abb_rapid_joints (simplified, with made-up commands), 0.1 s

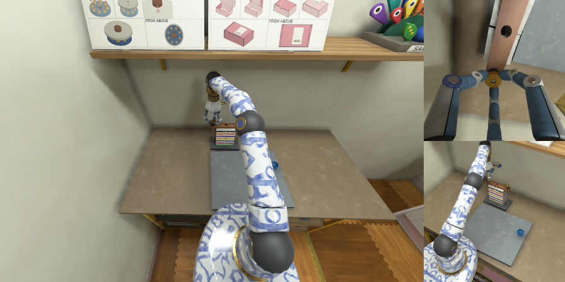R joints -2 60 38 40 -32 86 -140, 668 152 218, 0 0 -100, -97 26 0, 24, tips 0 -21 146, 17 9 146, -18 10 146. Torso joints 574. Base. Camera 18 152 776, 66 1 -75, 1 -100 0
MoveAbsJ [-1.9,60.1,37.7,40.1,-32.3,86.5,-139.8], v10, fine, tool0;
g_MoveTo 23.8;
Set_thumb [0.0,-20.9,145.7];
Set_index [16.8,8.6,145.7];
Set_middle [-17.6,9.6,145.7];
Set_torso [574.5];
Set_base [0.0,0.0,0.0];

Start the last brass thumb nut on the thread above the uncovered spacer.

MoveAbsJ [-1.9,60.3,37.6,40.3,-32.3,86.1,-139.7], v30, fine, tool0;
g_MoveTo 8.7;
Set_thumb [0.0,-12.0,141.9];
Set_index [9.4,2.3,141.7];
Set_middle [-12.6,2.6,142.7];
Set_base [0.0,-0.1,0.0];
